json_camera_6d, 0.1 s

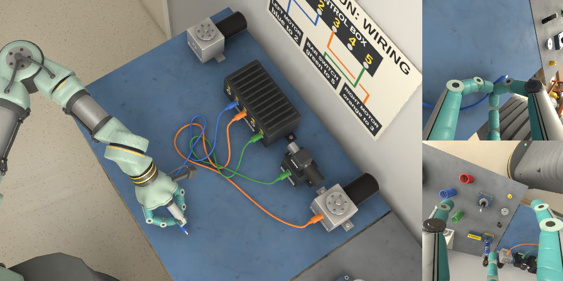R 93 448 869, 0 37 93, -39 -85 34, 142, tips 0 -82 147, 71 41 147, -71 41 147. L -76 185 1245, 41 71 57, 55 31 -78, 3, tips 0 9 129, 8 -2 132, -10 -3 132. Base. Camera 1256, 0 -37 -93
{"right": {"position": [0.093, 0.448, 0.869], "rotation": [-0.919, 0.365, -0.147, -0.393, -0.854, 0.340], "gripper": 0.142, "thumb": [0.000, -0.082, 0.147], "index": [0.071, 0.041, 0.147], "middle": [-0.071, 0.041, 0.147]}, "left": {"position": [-0.076, 0.185, 1.245], "rotation": [0.730, -0.632, 0.261, 0.546, 0.308, -0.779], "gripper": 0.003, "thumb": [0.000, 0.009, 0.129], "index": [0.008, -0.002, 0.132], "middle": [-0.010, -0.003, 0.132]}, "base": [0.000, 0.000, 0.000]}

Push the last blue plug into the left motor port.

{"right": {"position": [0.092, 0.449, 0.869], "rotation": [-0.919, 0.365, -0.146, -0.393, -0.854, 0.340], "gripper": 0.142, "thumb": [0.000, -0.082, 0.147], "index": [0.071, 0.041, 0.147], "middle": [-0.071, 0.041, 0.147]}, "left": {"position": [-0.081, 0.132, 1.234], "rotation": [0.595, -0.744, 0.303, 0.636, 0.205, -0.744], "gripper": 0.000, "thumb": [0.000, 0.008, 0.129], "index": [-0.001, 0.001, 0.126], "middle": [0.000, 0.000, 0.126]}, "base": [0.000, 0.000, 0.000]}
